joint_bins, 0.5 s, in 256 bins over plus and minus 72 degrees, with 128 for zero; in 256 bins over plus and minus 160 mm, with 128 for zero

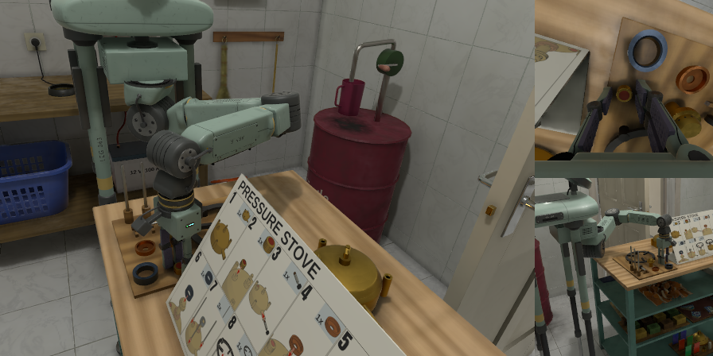R joints -53 101 82 117 77 91 8, 649 -54 30, 0 0 -100, -96 -28 0, 38. Torso joints 607. Base. Camera 1225 -196 563, -76 43 -49, 46 89 7

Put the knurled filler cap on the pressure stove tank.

128 128 128 128 128 128 128 0 128 128 128 128
